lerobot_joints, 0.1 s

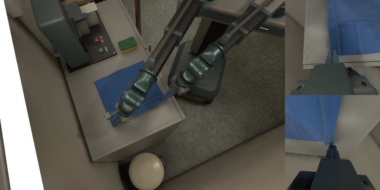R joints 9 175 175 -17 -66 -143, 878 -368 41, 36 -33 -87, 68 74 0, 2. L joints -27 109 99 10 -62 -18, 676 -189 41, 35 -34 -87, -68 -73 2, 1. Torso joints 621. Camera 969 -174 826, -32 -15 -94, -36 93 -2
{"right_j1.pos": 9.0, "right_j2.pos": 174.7, "right_j3.pos": 174.7, "right_j4.pos": -17.4, "right_j5.pos": -65.9, "right_j6.pos": -142.7, "right_grip.pos": 2, "left_j1.pos": -27.0, "left_j2.pos": 109.0, "left_j3.pos": 99.1, "left_j4.pos": 9.7, "left_j5.pos": -62.2, "left_j6.pos": -18.2, "left_grip.pos": 2, "t1.pos": 621.0}

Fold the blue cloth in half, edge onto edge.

{"right_j1.pos": 10.2, "right_j2.pos": 155.9, "right_j3.pos": 155.9, "right_j4.pos": -18.0, "right_j5.pos": -58.8, "right_j6.pos": -142.4, "right_grip.pos": 2, "left_j1.pos": -28.2, "left_j2.pos": 95.2, "left_j3.pos": 85.3, "left_j4.pos": 11.3, "left_j5.pos": -55.9, "left_j6.pos": -18.2, "left_grip.pos": 1, "t1.pos": 621.0}
